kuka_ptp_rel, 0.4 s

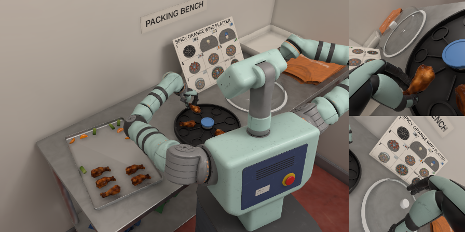R joints 53 115 -25 130 -108 74 -152, 423 -333 241, 0 0 -100, 100 0 0, 81, tips 13 -10 103, 18 89 104, 3 90 105. L joints 79 29 -57 76 105 -72 -2, 559 -41 64, 0 -1 -100, -23 97 -1, 14, tips 12 -26 104, 18 -53 105, 4 -53 104. Torso joints 209. Base. Camera -468 505 1024, 68 -31 -66, -42 -91 -1

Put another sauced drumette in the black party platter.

R: PTP_REL {A1 -0.04, A2 0.11, A3 -0.14, A4 -0.09, A5 0.15, A6 -0.26, A7 -0.06}
L: PTP_REL {A1 0.18, A2 -0.48, A3 -0.10, A4 -0.61, A5 -0.08, A6 0.08, A7 -0.13}
L: GRIP(0.1)
